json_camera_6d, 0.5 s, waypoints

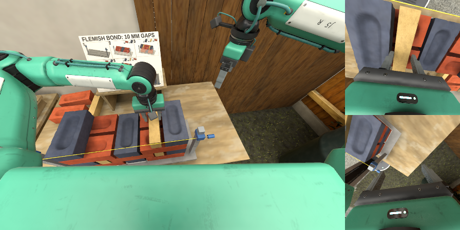R 193 -146 429, -1 55 83, 57 -68 46, 105. L -87 12 506, 0 57 82, -99 11 -8, 49. Base. Head -1 56. Camera 736, 0 -56 -83
{"right": {"position": [0.193, -0.146, 0.429], "rotation": [-0.822, -0.476, 0.312, 0.569, -0.682, 0.459], "gripper": 0.105}, "left": {"position": [-0.087, 0.012, 0.506], "rotation": [0.139, 0.816, -0.561, -0.990, 0.113, -0.081], "gripper": 0.049}, "base": [0.000, 0.000, 0.000], "head": [-0.014, 0.976]}

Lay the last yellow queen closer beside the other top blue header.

{"right": {"position": [0.192, -0.146, 0.428], "rotation": [-0.820, -0.479, 0.314, 0.573, -0.680, 0.457], "gripper": 0.105}, "left": {"position": [-0.188, -0.029, 0.521], "rotation": [0.139, 0.821, -0.554, -0.990, 0.112, -0.082], "gripper": 0.066}, "base": [0.000, 0.000, 0.000], "head": [-0.014, 0.975]}
